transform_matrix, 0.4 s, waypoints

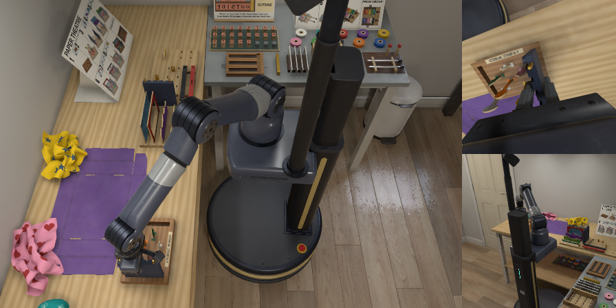R 404 509 133, 1 0 -100, -5 100 0, 23. Base. Camera 104 876 1293, 4 -56 -83, -100 -7 0
matrix: -0.999 -0.050 0.013 0.404 -0.050 0.999 0.002 0.509 -0.013 0.002 -1.000 0.133; gripper: 0.023
base: 0.000 0.000 0.000

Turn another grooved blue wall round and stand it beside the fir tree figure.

matrix: -0.999 -0.050 0.014 0.403 -0.050 0.999 0.003 0.509 -0.014 0.002 -1.000 0.141; gripper: 0.030
